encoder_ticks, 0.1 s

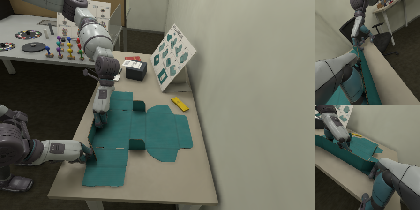R joints 38 60 -34 112 49 -48 34, 629 -301 763, -4 21 -98, 99 17 -1, 35, tips 23 20 139, 23 96 142, 9 54 93. L joints 93 26 -94 85 94 -43 -38, 693 -89 756, 1 0 -100, -3 100 -1, 32, tips 24 -21 136, 24 -94 137, 9 -54 93. Torso joints 463. Base. Camera 872 -649 1384, 9 74 -67, 99 -2 11
2486,2736,1664,3323,2602,1500,2429,35,23,20,139,23,96,142,9,54,93,3111,2340,976,3011,3117,1561,1612,32,24,-21,136,24,-94,137,9,-54,93,463,0,0,2048

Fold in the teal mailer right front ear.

2529,2699,1654,3290,2605,1472,2412,39,22,18,143,22,99,146,9,54,93,3109,2338,973,3006,3116,1560,1610,33,24,-22,137,23,-95,139,9,-54,93,463,0,0,2048
